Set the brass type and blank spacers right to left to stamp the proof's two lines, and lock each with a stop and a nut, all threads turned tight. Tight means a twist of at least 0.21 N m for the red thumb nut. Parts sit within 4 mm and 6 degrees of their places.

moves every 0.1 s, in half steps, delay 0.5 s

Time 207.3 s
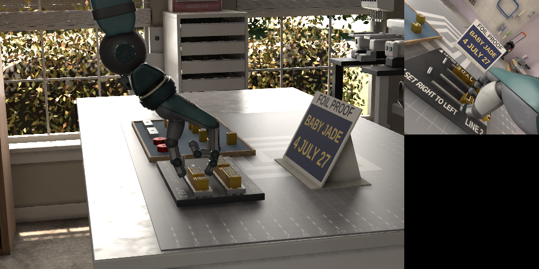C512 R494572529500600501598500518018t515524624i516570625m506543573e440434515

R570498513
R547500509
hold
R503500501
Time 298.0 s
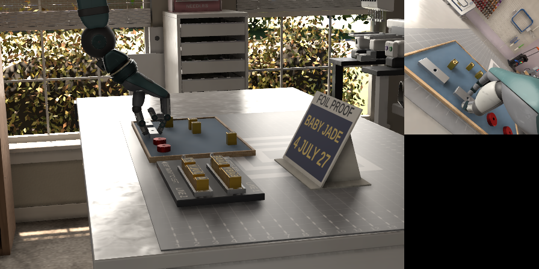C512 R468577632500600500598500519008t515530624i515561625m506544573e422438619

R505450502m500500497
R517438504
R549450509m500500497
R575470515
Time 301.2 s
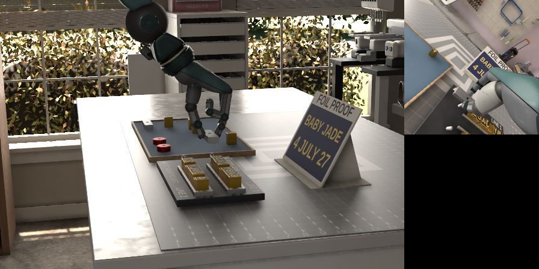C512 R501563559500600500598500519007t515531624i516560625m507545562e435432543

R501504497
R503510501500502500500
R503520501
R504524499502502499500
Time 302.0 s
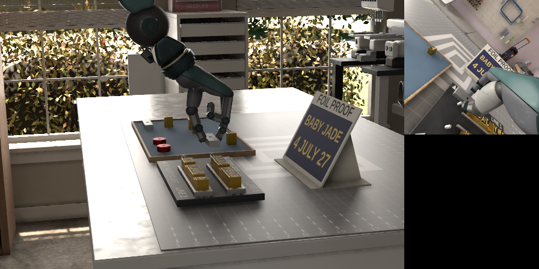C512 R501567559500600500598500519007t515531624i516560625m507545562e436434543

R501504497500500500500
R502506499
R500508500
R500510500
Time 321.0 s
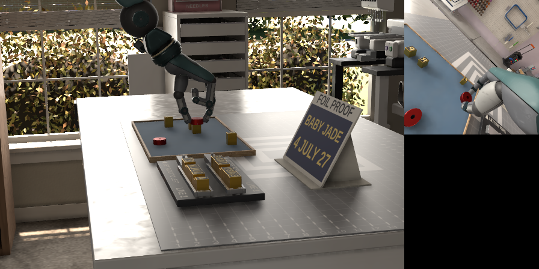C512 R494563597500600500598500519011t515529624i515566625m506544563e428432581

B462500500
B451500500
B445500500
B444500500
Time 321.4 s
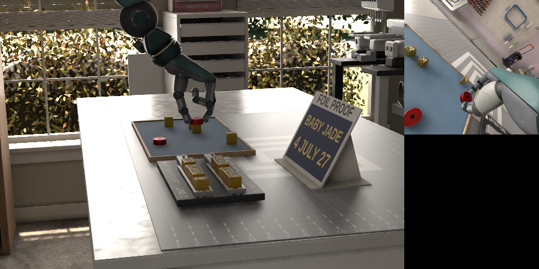C512 R494563597500600500598500519011t515529624i515565625m506545563e428432579

B448500500
B458500500
B472500499
B487500499
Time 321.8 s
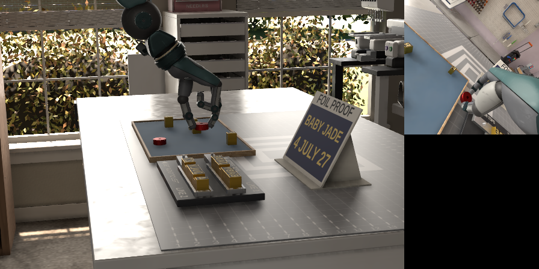C512 R498563577500600500598500519011t515529624i515565625m506545563e432432561

hold
hold
hold
hold
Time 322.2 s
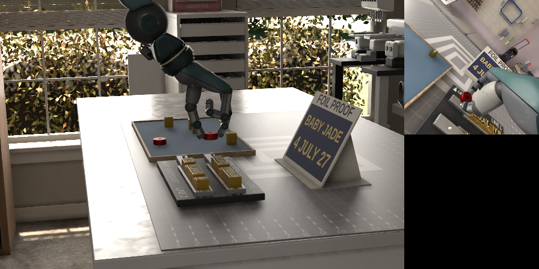C512 R501563558500600500598500519011t515529624i515565625m506545563e435432542

hold
hold
hold
R500500500
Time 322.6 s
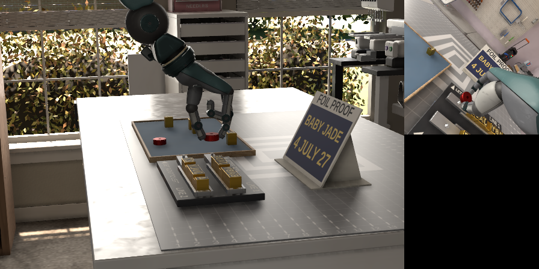C512 R501563559500600500598500519011t515529624i515565625m506545563e435432542

hold
hold
R500504500
R500510500
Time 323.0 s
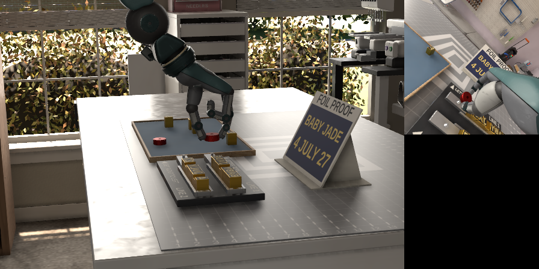C512 R501563558500600500598500519011t515529624i515565625m506545563e435432542

R499518498
R502524499
R502520499
R500514500
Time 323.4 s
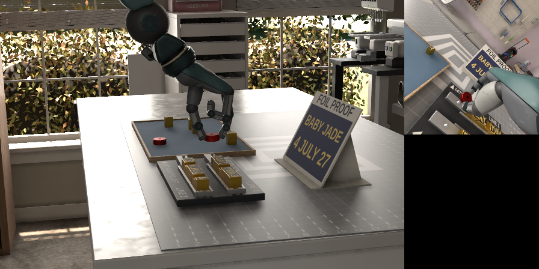C512 R501564558500600500598500519011t515529624i515565625m506545563e435432542

R500508500
R500508500
R500508500
R500508500
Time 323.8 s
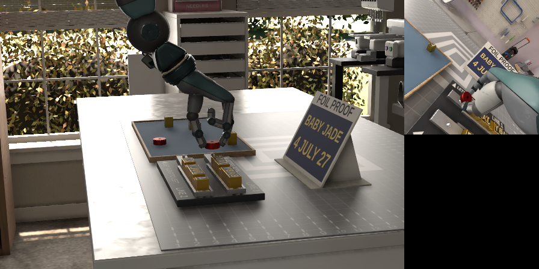C512 R501568558500600500598500519011t515529624i515565625m506545563e436436542

R500506500t500513496i502488497
R500504500
R500502500
hold
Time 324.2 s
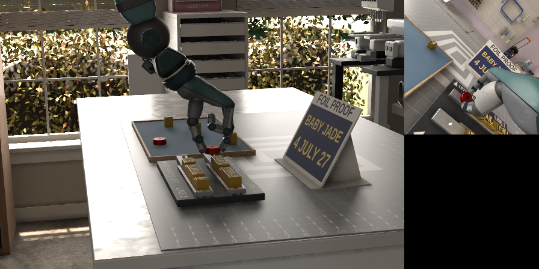C512 R501570558500600500598500519011t515529624i515565625m506545563e436438542

hold
Rt501507498i501494498
Rt500501500i500499500
Rt500498500i500502500
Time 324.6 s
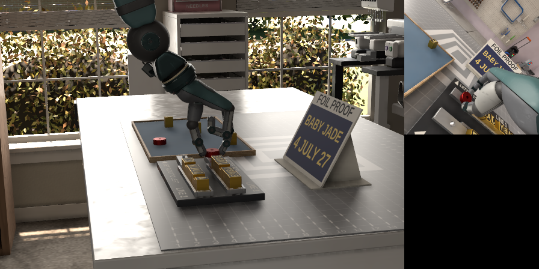C512 R501571558500600500598500519012t515528624i516566625m506545563e437439542

Rt500496500i500504500
Rt500494500i500506500m500499502
Rm500499506
Rt500497500i500502500m500498507
Rm500499507
R498500501m500500505
R500500504m500501504
R500500504
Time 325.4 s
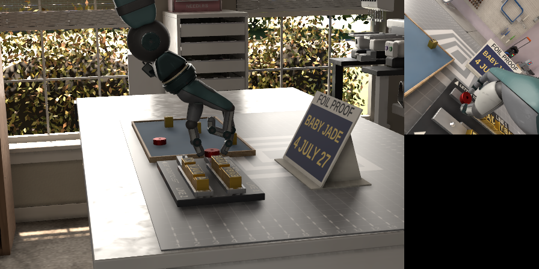C512 R502571558500600500598500519020t515522624i515571625m506544565e437439542

R499500503
hold
hold
Rt500505500i499497500
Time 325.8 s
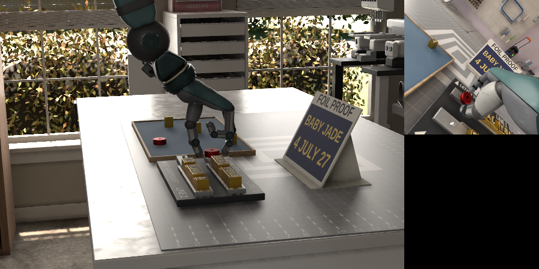C512 R501571558500600500598500519021t515522624i515571625m506543573e437439542

hold
Ri500496500
Rt500504500i500496500
Rt500504500i500496500
Rt500499500i500496500
Rt501502499i501498499
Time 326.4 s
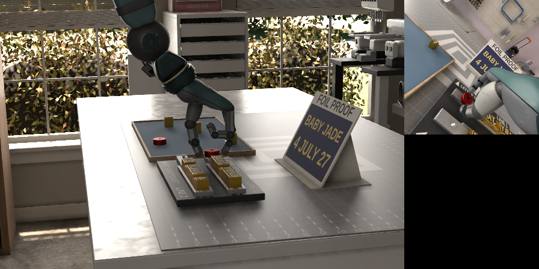C512 R501571559500600500598500519017t515525624i515570625m506544574e437439542

Rt501508498i501493498m500500498
Rt501514497i501489497m500500497
Ri501489497m500500497
Rt501513497i502489497m500500497
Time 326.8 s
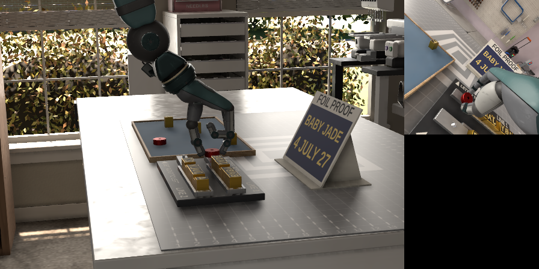C512 R501571559500600500598500519014t515526624i515566625m506544574e437439542

Rm500500497
Rm500500497
Rm500500497
hold
Rm500500497
hold
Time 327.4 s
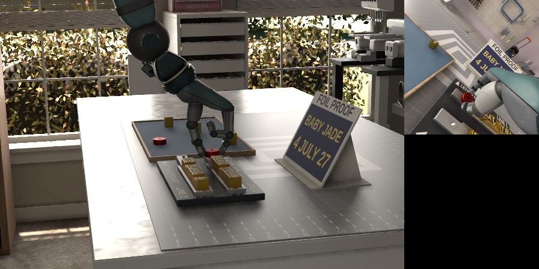C512 R501571559500600500598500519012t515528624i515566625m507544569e437439542

Rm500500497
hold
hold
Rm500501499
hold
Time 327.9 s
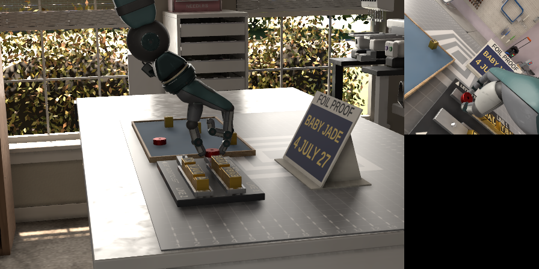C512 R501571559500600500598500519012t515528624i516566625m507544565e437439542

hold
Rt501508498i501492498m500499501
Rt500497500i500504500m500499503
Rt498495500i501505500
Rt493497500i506503500m500500503
Rt487502500i512498500
Rt485507500i515493500m500500502
Rt490509500i511492500m500500502
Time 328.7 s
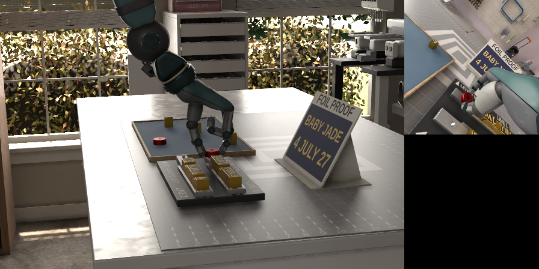C512 R501571559500600500598500519015t515526624i515567625m507544565e437439542

Rt498510500i503491499
Rt507512499i495488497
Rt511514498i492486496m500500501
Rt512508499i494490497
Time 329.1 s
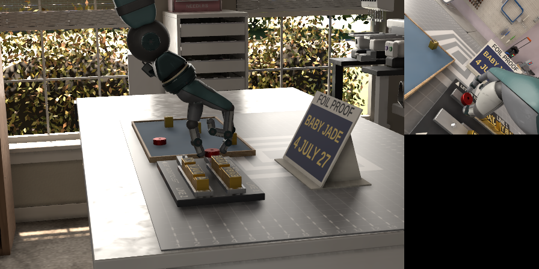C512 R501571559500600500598500519014t502527625i527567625m507544567e437439542

Ri494491497
Rt512507499i493491496m500500501
Rt512508498i492491496
Rt513510497
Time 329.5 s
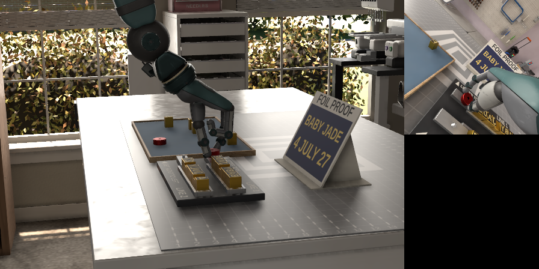C512 R501571559500600500598500519001t501536624i530559625m507544569e437439542

Rt513511496i493490495
Rt513513495i494489495
Rt512514495
Rt510515495i498487496
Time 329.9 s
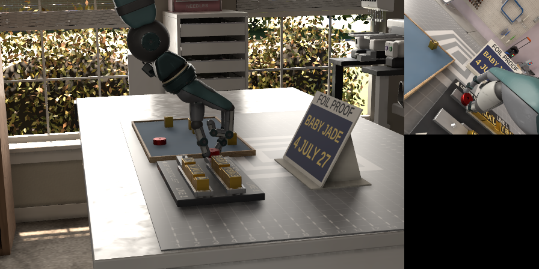C512 R501571559500600500598500519006t504532625i526561625m507544570e437439542

Rt504499500i498501500
Rt502496500i498504500
Rt501496500i499505500
Rt497497500i503503500
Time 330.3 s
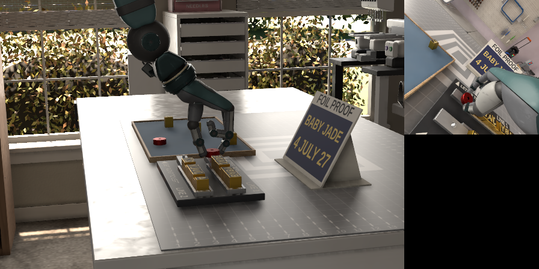C512 R501571559500600500598500519011t512528624i517565625m507544570e437439542

R500500500t489501500i510500500
Rt484505500i515495500
Rt485508500i514492500
Rt493509500i507491500
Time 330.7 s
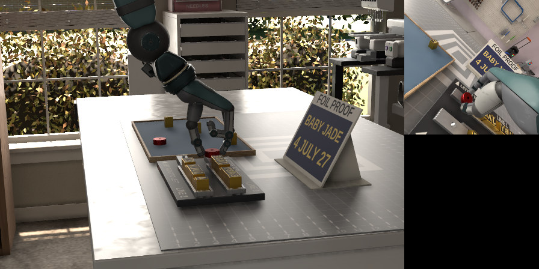C512 R501571559500600500598500519016t516525624i515568625m507544570e437439542

Rt503512499i498489498
Rt511514498i493487496
Rt513509499
Ri494491497
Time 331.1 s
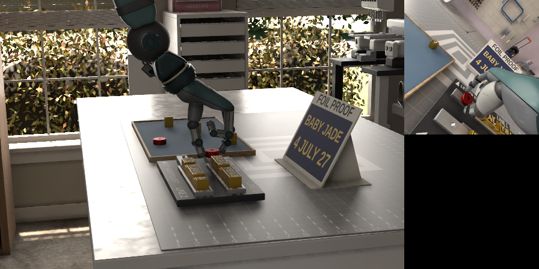C512 R501571559500600500598500519012t500528625i530565625m507544570e437439542

Rt512508499i494491497
Rt512508498i493491496
Rt513509497i493490496
Rt513511496i493490495
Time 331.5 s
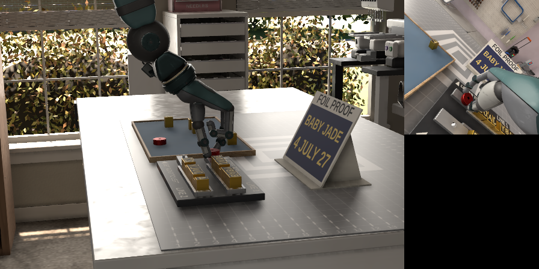C512 R501571559500600500598500519002t502535624i529559625m507544570e437439542

Rt513512496i494489496
Rt512514496i494488496
Rt511515496
Rt505500500i496501500
